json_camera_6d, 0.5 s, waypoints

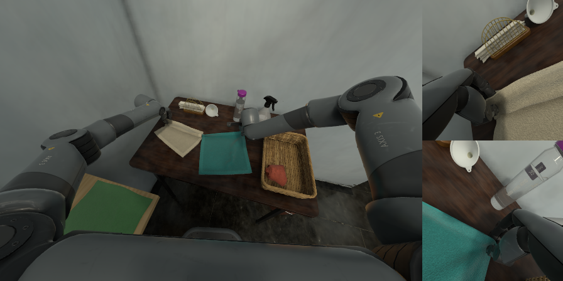R 180 -40 806, 10 69 72, 13 -72 68, 0, tips 16 42 122, 24 56 124, 6 57 124, -13 53 121. L -268 -114 865, -1 68 74, -24 71 -66, 0, tips 16 -42 121, 24 -58 124, 6 -60 123, -13 -55 121. Base. Head 3 53. Camera 1355, 0 -61 -80
{"right": {"position": [0.180, -0.040, 0.806], "rotation": [-0.987, -0.024, 0.162, 0.129, -0.725, 0.677], "gripper": 0.000, "thumb": [0.016, 0.042, 0.122], "index": [0.024, 0.056, 0.124], "middle": [0.006, 0.057, 0.124], "ring": [-0.013, 0.053, 0.121]}, "left": {"position": [-0.268, -0.114, 0.865], "rotation": [0.972, 0.177, -0.156, -0.236, 0.714, -0.659], "gripper": 0.000, "thumb": [0.016, -0.042, 0.121], "index": [0.024, -0.058, 0.124], "middle": [0.006, -0.060, 0.123], "ring": [-0.013, -0.055, 0.121]}, "base": [0.000, 0.000, 0.000], "head": [0.049, 0.921]}

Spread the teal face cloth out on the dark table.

{"right": {"position": [0.181, -0.043, 0.809], "rotation": [-0.987, -0.022, 0.160, 0.126, -0.729, 0.673], "gripper": 0.000, "thumb": [0.018, 0.049, 0.119], "index": [0.024, 0.051, 0.122], "middle": [0.006, 0.056, 0.123], "ring": [-0.013, 0.053, 0.121]}, "left": {"position": [-0.269, -0.114, 0.866], "rotation": [0.970, 0.180, -0.161, -0.241, 0.718, -0.653], "gripper": 0.000, "thumb": [0.018, -0.048, 0.119], "index": [0.024, -0.053, 0.122], "middle": [0.006, -0.059, 0.123], "ring": [-0.013, -0.056, 0.121]}, "base": [0.000, 0.000, -0.001], "head": [0.044, 0.912]}
